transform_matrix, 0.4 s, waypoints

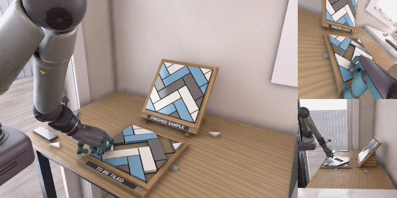R 318 -149 22, 12 9 -99, 58 -82 0, 30, tips 16 16 107, 16 78 107, 7 44 74, -10 40 65, -22 40 58. Base. Camera -192 -581 501, 84 38 -40, 41 -91 0
matrix: 0.807 0.578 0.123 0.318 0.571 -0.816 0.087 -0.149 0.151 0.000 -0.989 0.022; gripper: 0.030; thumb: 0.016 0.016 0.107; index: 0.016 0.078 0.107; middle: 0.007 0.044 0.074; ring: -0.010 0.040 0.065; little: -0.022 0.040 0.058
base: 0.000 0.000 0.000

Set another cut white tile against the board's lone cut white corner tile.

matrix: 0.663 0.745 0.081 0.361 0.739 -0.667 0.090 -0.148 0.121 0.000 -0.993 0.047; gripper: 0.029; thumb: 0.016 0.016 0.106; index: 0.016 0.077 0.107; ring: -0.010 0.040 0.066; little: -0.021 0.040 0.059
